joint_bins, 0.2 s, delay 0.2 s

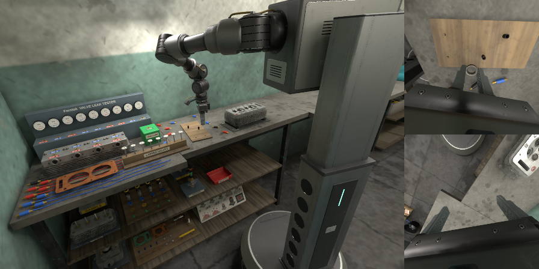R joints 123 35 -127 123 -62 14 -158, 450 -260 1103, 0 0 -100, 48 88 0, 110. L joints 85 45 -120 100 -57 -9 48, 470 353 869, 1 0 -100, 100 -9 1, 25. Torso joints 838. Base. Camera -598 596 1341, 87 -19 -45, -24 -97 -6

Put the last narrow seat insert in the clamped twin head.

128 127 128 128 128 128 129 255 131 108 135 126 118 141 160 45 129 128 128 128
